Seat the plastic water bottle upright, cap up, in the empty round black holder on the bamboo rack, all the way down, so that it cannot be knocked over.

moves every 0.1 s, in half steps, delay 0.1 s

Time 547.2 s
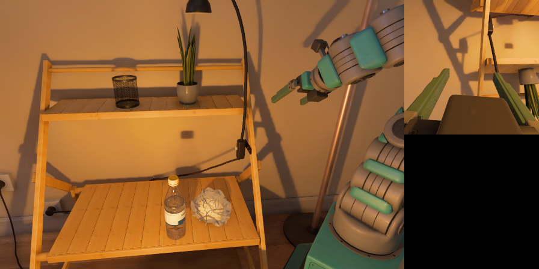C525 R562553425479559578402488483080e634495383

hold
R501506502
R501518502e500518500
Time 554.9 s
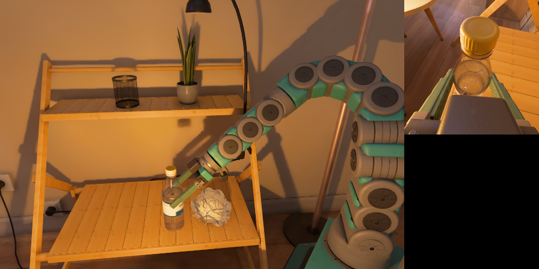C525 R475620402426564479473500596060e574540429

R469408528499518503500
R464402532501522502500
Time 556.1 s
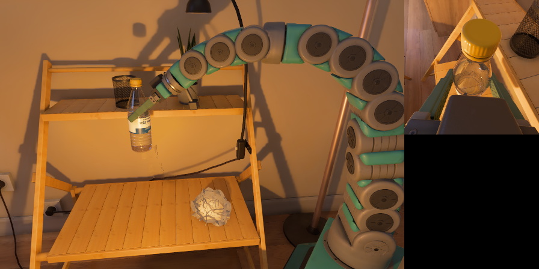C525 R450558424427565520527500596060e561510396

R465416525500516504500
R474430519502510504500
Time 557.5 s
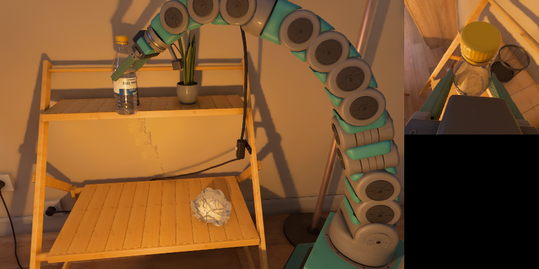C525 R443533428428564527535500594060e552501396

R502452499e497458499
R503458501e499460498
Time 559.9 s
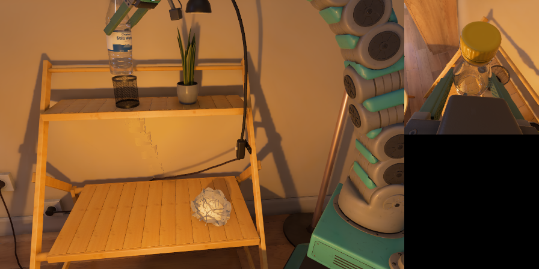C525 R443507428428564527535500594060e553474397

R493502523500512500500
R487504543500522500500
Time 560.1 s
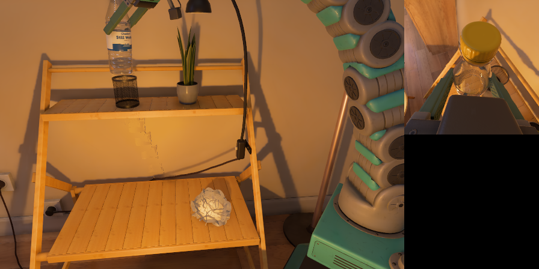C525 R442507430429564529538500593060e552474398

R483504554498530501500
R484502565498534501500
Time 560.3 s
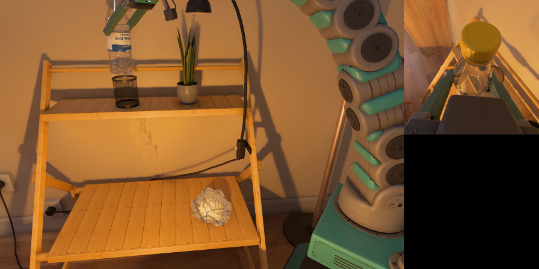C525 R440508435432565535546500589060e548476398

R485500571500536500500
R486502564501532502500
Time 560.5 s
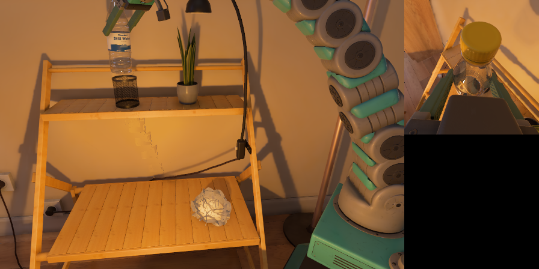C525 R438508442438565543558500582060e541479398

R489504552501524502500
R492502544503518501500
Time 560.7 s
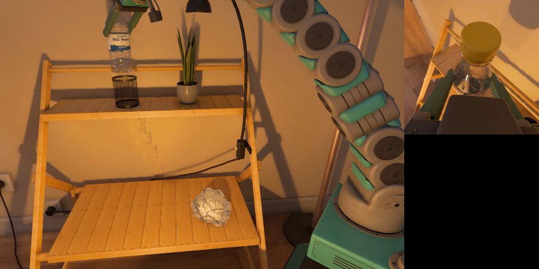C525 R436509449443565550566500575060e533484398

R493506543503516501500e440548504
R492502544501514502500e434562511
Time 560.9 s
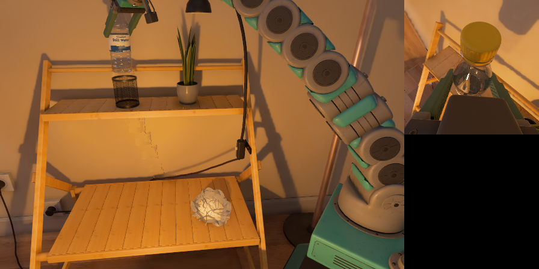C525 R435510454447565554571500570060e527488399

R494508538500510500500e436570528
R494514538501506502500e457558540
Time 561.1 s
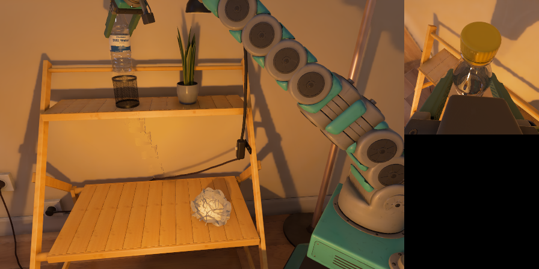C525 R434510458449566556574500567060e520494400

R498510523e479532530
Re491514513
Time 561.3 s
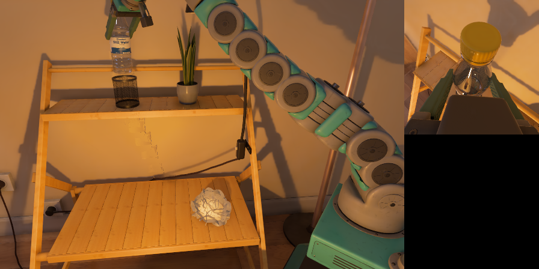C525 R433513462450565557575500566059e516500405

R504496500
Re499498498
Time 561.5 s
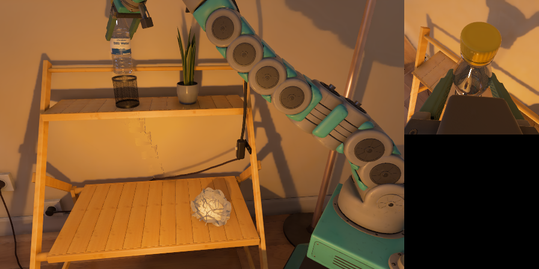C525 R433513462450565557575500566059e515502406

R502496499e504492498
Re502494499
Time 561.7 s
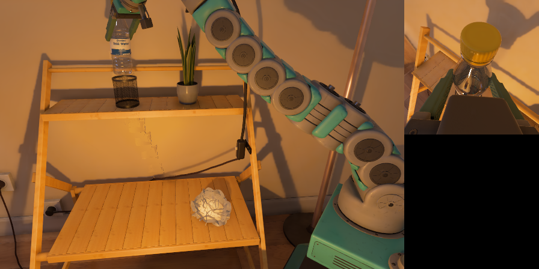C525 R433513462450565557576500566059e514503406

hold
hold
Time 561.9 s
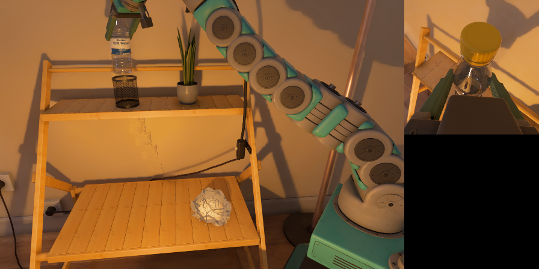C525 R433513462450565557575500566059e515502406

R504496500
R504500500e499502498
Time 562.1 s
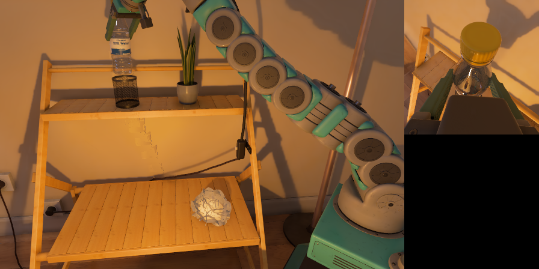C525 R433513462450565557575500566059e515502406

R504510500e505504496
R504524498e505520497
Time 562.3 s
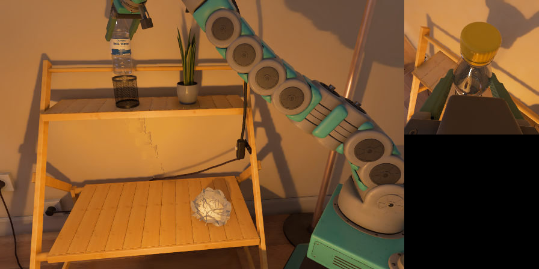C525 R433513462450565557575500566059e515503406

R506540499e488558503
R504552500e472586506
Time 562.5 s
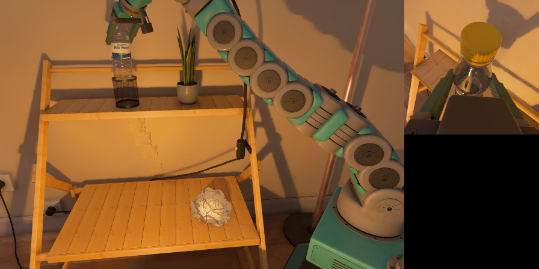C525 R434519462450566557575500566059e514509407

R500552500e479576503
R503546501e494552501
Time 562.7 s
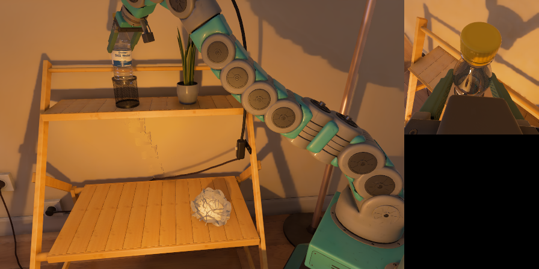C525 R433524462450565557575500566059e512515407

R505536502e502538499
R505538502e500544500
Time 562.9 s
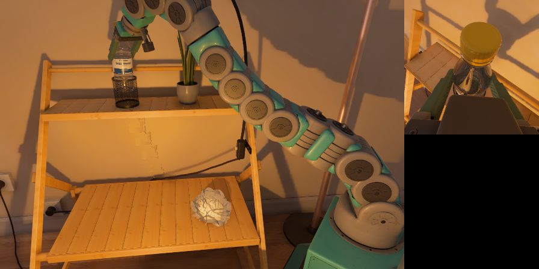C525 R433529462450565557575500566059e511521407

R504540500e502540499
R503538501e504534498
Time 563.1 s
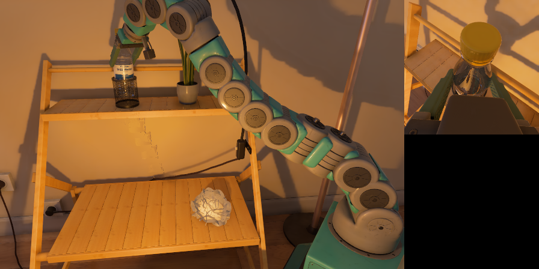C525 R433535462450565557575500566059e511529407

R503530501e517514494
R504518498e529484491
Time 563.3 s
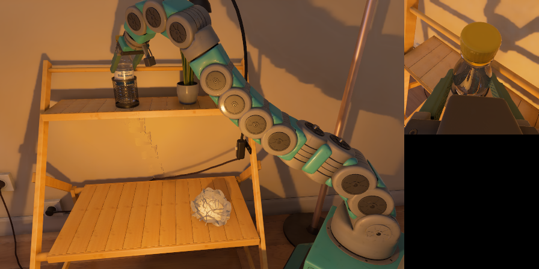C525 R433539463450565557575500566059e511531407

Re515488495
Re498500501
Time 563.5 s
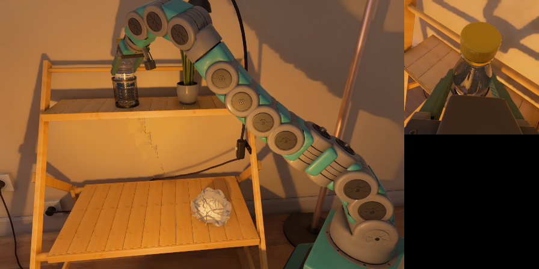C525 R433540463450565558576500565059e515529406

hold
R502500499
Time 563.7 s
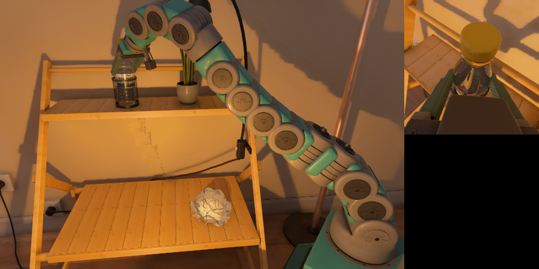C525 R434540462450565557575500566059e515529406

hold
R503502501500500500516
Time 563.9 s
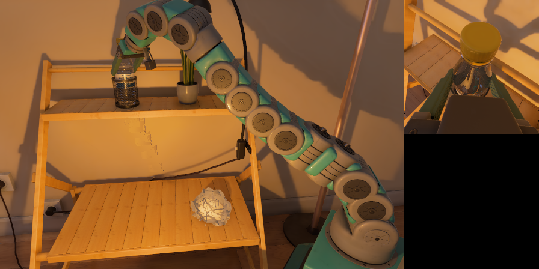C525 R434540462450565557575500566059e515529406

hold
R501502502
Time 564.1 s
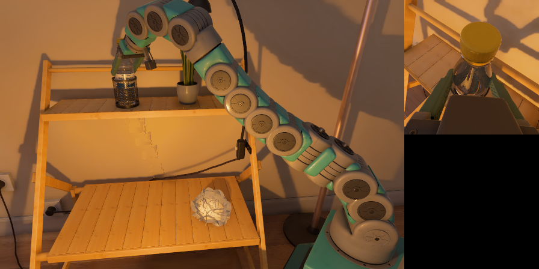C525 R434540462450565557575500566059e514531406

Re505490497
Re501494497
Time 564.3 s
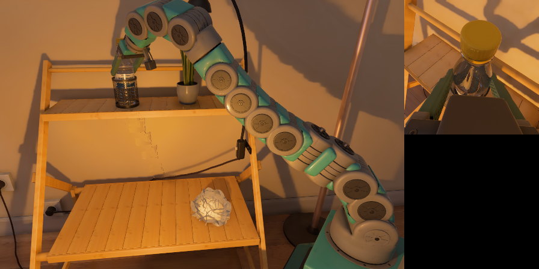C525 R433540462450565557575500566070e515530406

R504496498
R505496496
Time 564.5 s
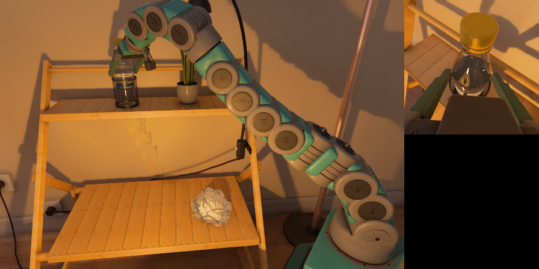C525 R433540462450565557575500566075e515530406

R511490490e530458488
R517484483e552432478
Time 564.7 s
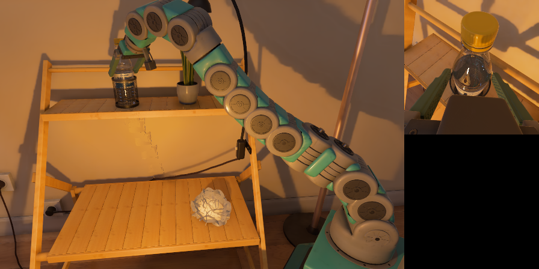C525 R433540462450565557575500566075e516528405

R529476473500500500504e550438475
R536470463
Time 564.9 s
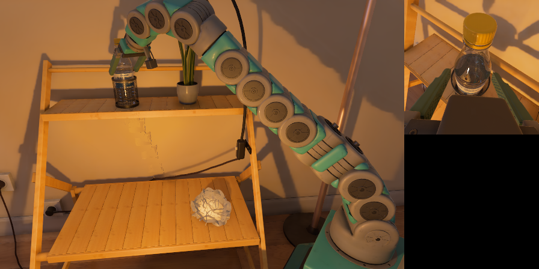C525 R436537459450565558575500566075e523520402

R546460452
R553450442
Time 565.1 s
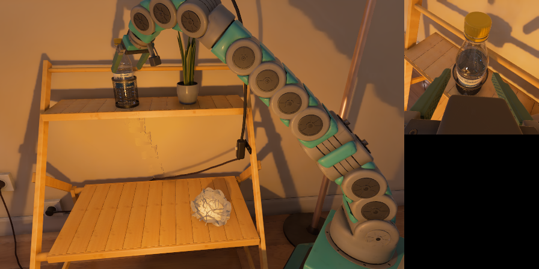C525 R439535455450565558575500566077e526517401

R551452443
R541462455
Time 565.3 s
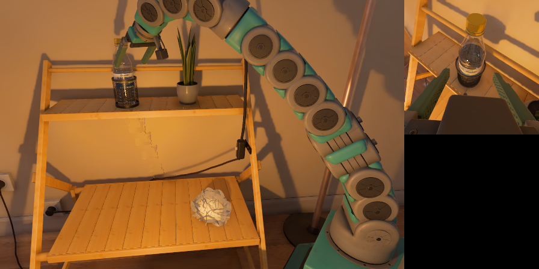C525 R445529449450564558575500566079e533510396

R531472468
R516488482
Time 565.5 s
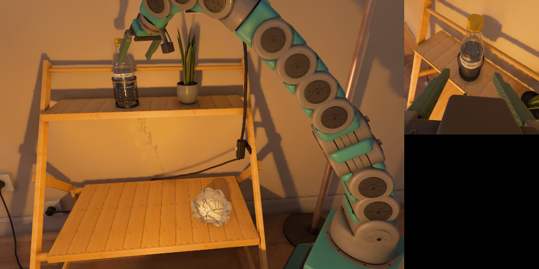C525 R449525444450564558575500566079e537507392

hold
hold
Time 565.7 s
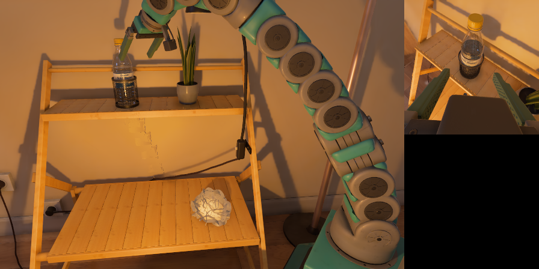C525 R450525443450565557575500566079e539506391

hold
R503498501
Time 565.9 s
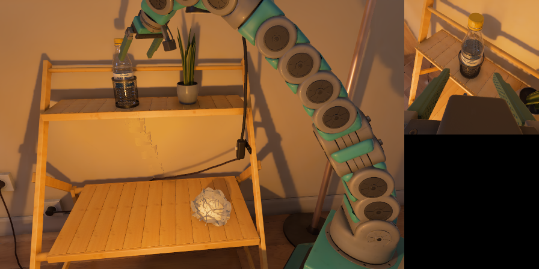C525 R450525443450565557575500566079e539506391

hold
R503496501
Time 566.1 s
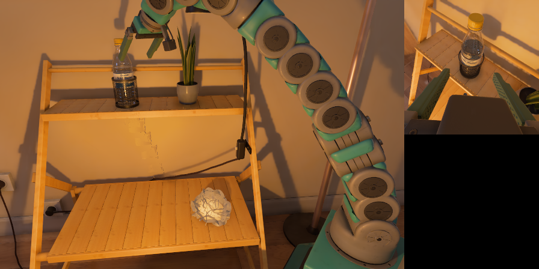C525 R450525443450565557575500566079e538506391

R505496502
hold
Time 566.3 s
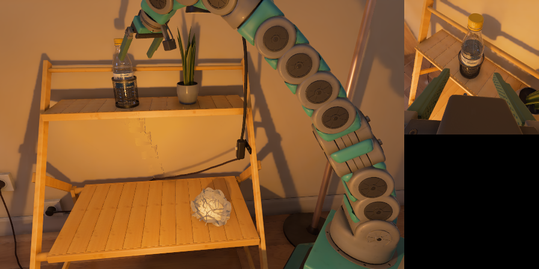C525 R450524443450565557575500566079e538506391

hold
hold
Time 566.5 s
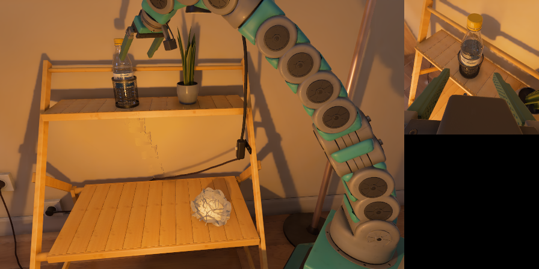C525 R451524443450565557575500566079e539506391

hold
hold
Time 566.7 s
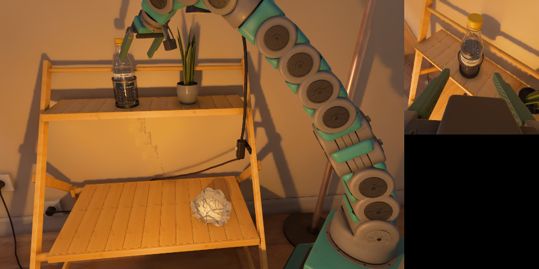C525 R451524443450565557575500566079e539506391

hold
hold
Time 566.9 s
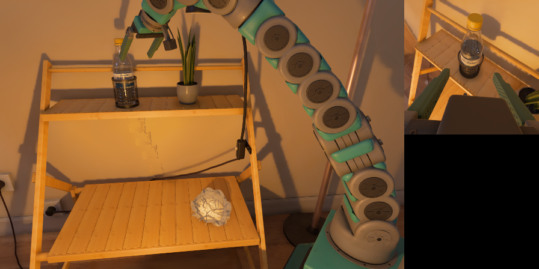C525 R451524443450565557575500566079e539506391

hold
hold
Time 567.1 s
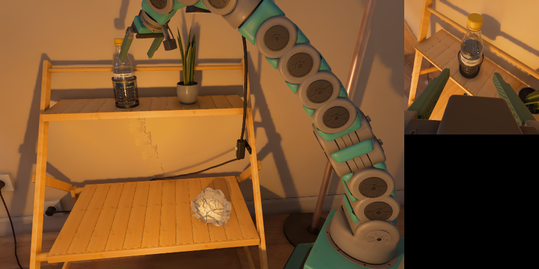C525 R451524443450565557575500566079e539506391

hold
hold
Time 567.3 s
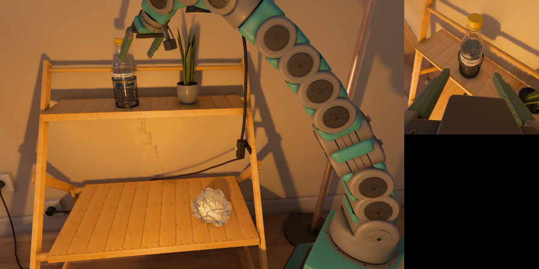C525 R451524443450565557575500566079e539506391

hold
hold
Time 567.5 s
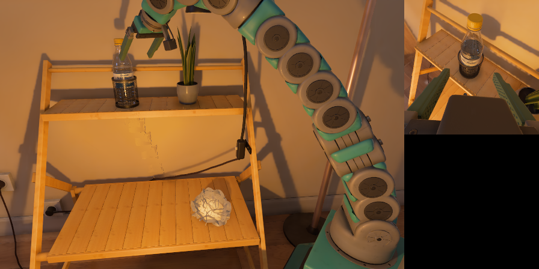C525 R451524443450565557575500566079e539506391

hold
hold
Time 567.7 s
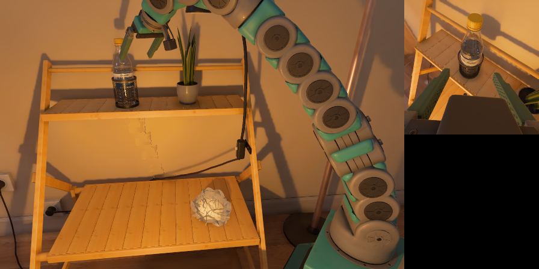C525 R451524443450565557575500566079e539506391

done
